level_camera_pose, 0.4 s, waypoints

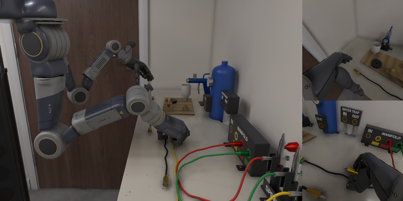R 76 379 757, 1 90 44, 100 1 -4, 17, tips 17 25 106, 17 69 108, 6 44 74, -10 40 66, -21 39 59. L -34 261 1238, 37 88 -29, -62 0 -79, 96, tips 15 12 123, 21 -106 124, 4 -106 125, -13 -107 122, -28 -104 102. Base. Camera 1179, 0 29 96, 100 0 0
R519595439501590544600501496017t500500500i500500500m500500500r500500500l500500500 L492565560537588471438500421096t500500500i500500500m500500500r500500500l500500500 B500500500

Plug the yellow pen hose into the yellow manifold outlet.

R519596439501590544600501496017t500500501m500500499l499500500 L492565560537588470438500421096
